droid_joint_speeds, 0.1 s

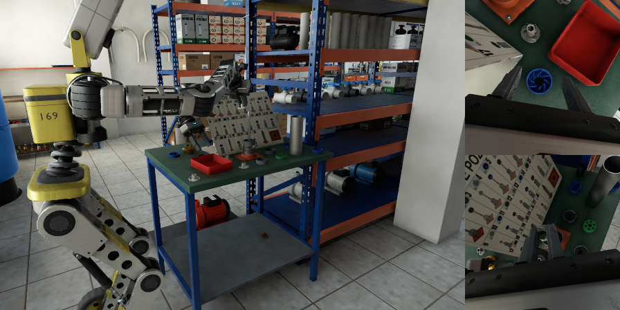R joints 84 3 -63 59 -117 65 10, 643 80 255, 52 47 -71, 67 -74 0, 15. L joints 62 58 -76 108 -102 49 -8, 481 160 60, 34 -48 -81, -82 -58 0, 68. Torso joints 343. Base. Camera 50 -1095 426, 40 87 -30, 91 -42 -2

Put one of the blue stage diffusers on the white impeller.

[0.09, -0.27, -0.02, -0.59, -0.07, -0.18, 0.00, 0.92, 0.00, 0.00, 0.00, 0.00, 0.00, 0.00, 0.00, 0.38, 0.000, 0.000, 0.000, 0.00]
